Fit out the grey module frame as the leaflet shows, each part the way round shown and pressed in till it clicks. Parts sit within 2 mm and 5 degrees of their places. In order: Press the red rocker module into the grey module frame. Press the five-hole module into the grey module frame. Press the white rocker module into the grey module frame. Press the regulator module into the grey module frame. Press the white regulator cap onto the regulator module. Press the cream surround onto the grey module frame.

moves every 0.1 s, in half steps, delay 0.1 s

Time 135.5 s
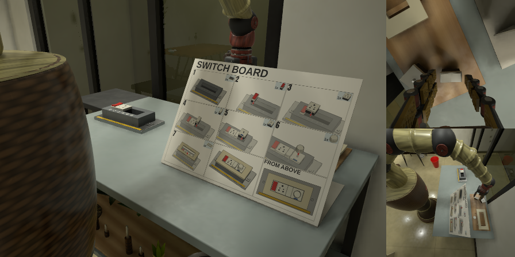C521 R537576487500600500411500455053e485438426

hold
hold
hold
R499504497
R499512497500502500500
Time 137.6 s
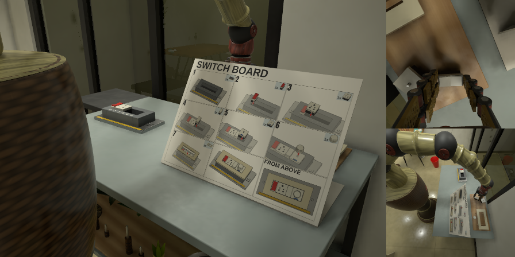C521 R537582487500600500410500456045e485443427

hold
hold
hold
hold
R496488499
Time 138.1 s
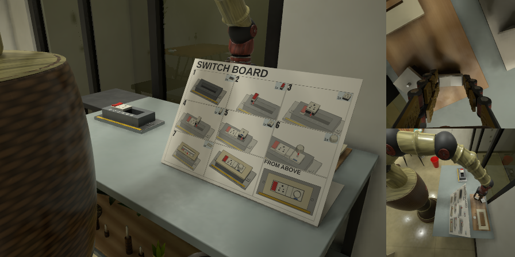C521 R537582487500600500410500456045e485443427

R496476499
R496452501
R494432500
R482428504500498500500
R463438509500494500500
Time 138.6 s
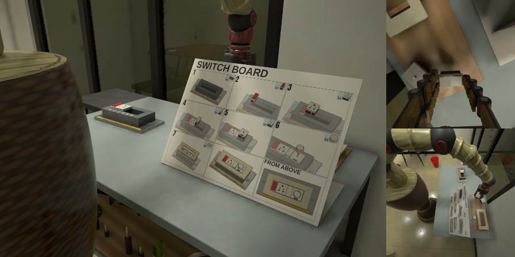C521 R536572487500600500410501456045e484436426

R440462515499490502500
R418482523499488502500
R397496528497486501500
R386496537500484500500
R378496536500482500500
